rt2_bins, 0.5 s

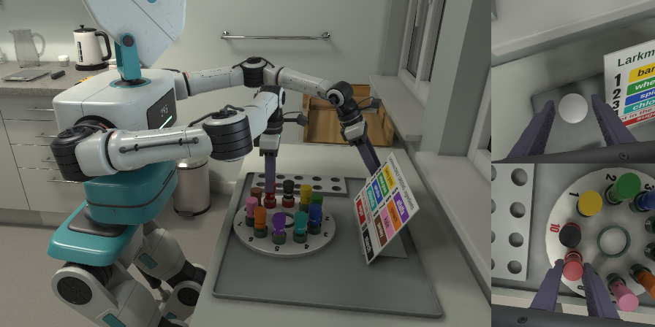R 414 71 91, 1 1 -100, -1 -100 -1, 32. L 725 197 94, 49 -9 -87, -17 -98 1, 61. Base. Camera 490 -912 642, -13 89 -44, 99 14 -1

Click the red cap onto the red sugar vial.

0 129 128 133 128 128 128 255 128 128 128 128 128 128 134 128 128 128
